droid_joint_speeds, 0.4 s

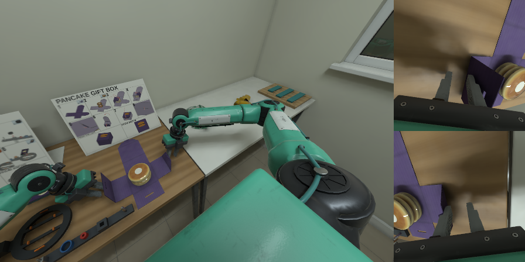R joints 69 53 -80 115 -95 72 60, 513 -173 38, 0 33 -94, -1 -94 -33, 28. L joints 57 46 -65 113 80 -78 -120, 520 138 34, 0 -39 -92, 0 -92 39, 28. Torso joints 576. Base. Camera 123 -48 571, 59 -42 -69, -58 -82 0

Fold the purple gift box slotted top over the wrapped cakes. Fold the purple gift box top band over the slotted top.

[0.07, -0.01, 0.05, 0.04, 0.18, -0.13, 0.02, 0.75, 0.07, -0.10, 0.06, 0.03, 0.08, -0.03, 0.11, 0.75, -0.002, 0.000, 0.000, 0.000]
